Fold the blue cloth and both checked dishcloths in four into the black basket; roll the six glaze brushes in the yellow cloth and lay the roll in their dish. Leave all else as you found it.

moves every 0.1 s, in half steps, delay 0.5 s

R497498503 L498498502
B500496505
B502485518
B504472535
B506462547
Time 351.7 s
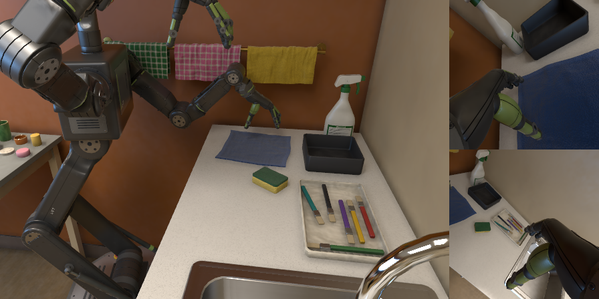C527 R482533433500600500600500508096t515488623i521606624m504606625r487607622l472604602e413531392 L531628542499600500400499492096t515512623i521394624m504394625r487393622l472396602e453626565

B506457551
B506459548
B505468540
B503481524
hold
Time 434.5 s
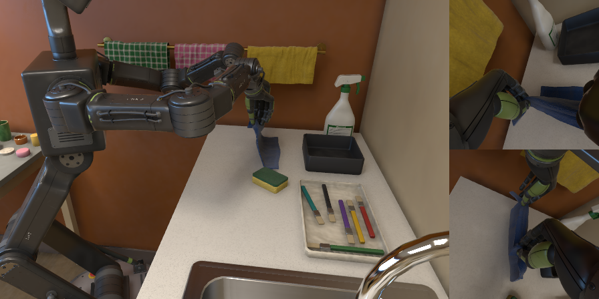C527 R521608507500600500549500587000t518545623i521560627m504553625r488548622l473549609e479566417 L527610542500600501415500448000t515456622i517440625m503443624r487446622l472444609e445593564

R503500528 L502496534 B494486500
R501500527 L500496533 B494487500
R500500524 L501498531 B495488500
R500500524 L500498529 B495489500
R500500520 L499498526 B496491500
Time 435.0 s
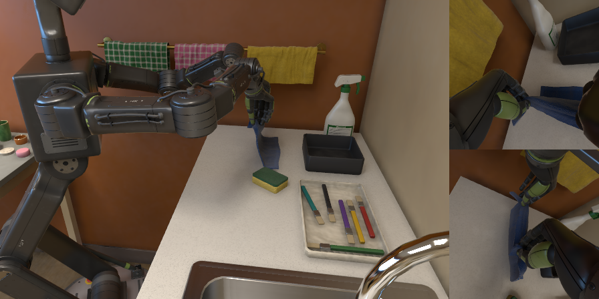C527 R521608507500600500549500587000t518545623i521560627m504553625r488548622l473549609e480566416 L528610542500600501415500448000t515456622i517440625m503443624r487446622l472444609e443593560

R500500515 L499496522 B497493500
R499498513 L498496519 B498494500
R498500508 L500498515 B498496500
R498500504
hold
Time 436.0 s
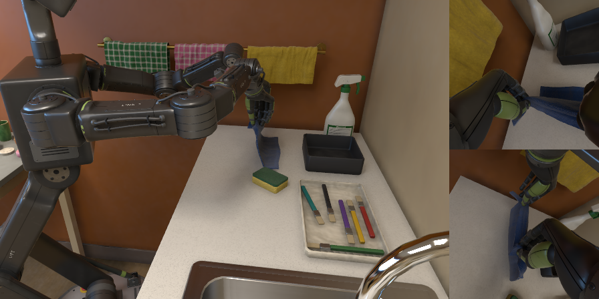C527 R521608507500600500549500587000t518545623i521560627m504553625r488548622l473549609e479566416 L528610542500600501415500448000t515456622i517440625m503443624r487446622l472444609e440592554

hold
R498498499
hold
hold
R496478498 L496476500
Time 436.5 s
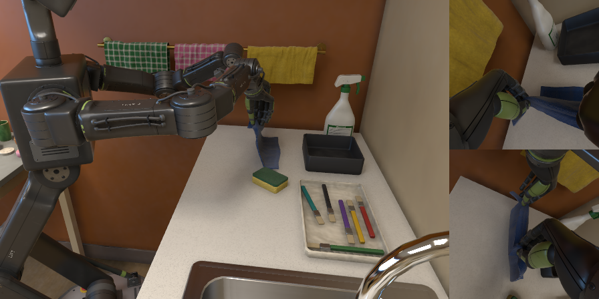C527 R521608507500600500549500587000t518545623i521560627m504553625r488548622l473549609e479566416 L528610542500600500415500448000t515456622i517440625m503443624r487446622l472444609e440592554

R495458498 L493458497
R492450498 L491450496
R492456498 L488454497500502500500
R492456498 L486456498
R491458500 L486458498
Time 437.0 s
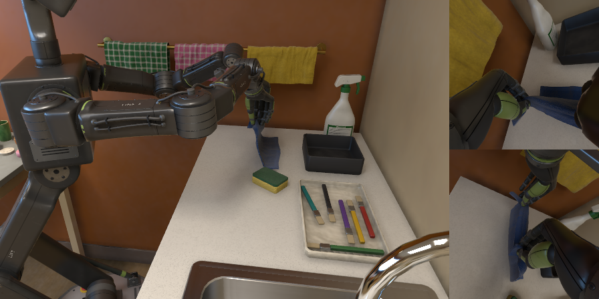C527 R521608507500600500549500587000t518545623i521560627m504553625r488548622l473549609e479566416 L527610542500600500415500448000t515456622i517440625m503443624r487446622l472444609e440592554

R489458499 L486458498e500470509
R487460499 L484460497i503522491e498466514
R483462499 L478462499e495466520
R478464501 L474464499e493472521
R473466501 L471466502e491470524
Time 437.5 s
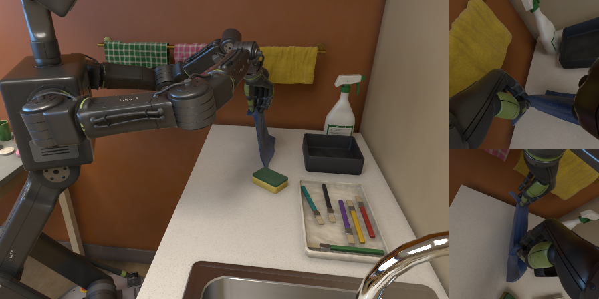C527 R520596507500600500549500587000t518545623i521560627m504553625r488548622l473549609e479561416 L525598541500600500414500449000t515456622i517440625m503443624r487446622l472444609e442587553

R468464503e495478498 L469466501e489474524
R464468501e495478498 L464468501e491484520
R464470501e495482498 L464470501
R476484500e496490498 L477484503
Re499498502
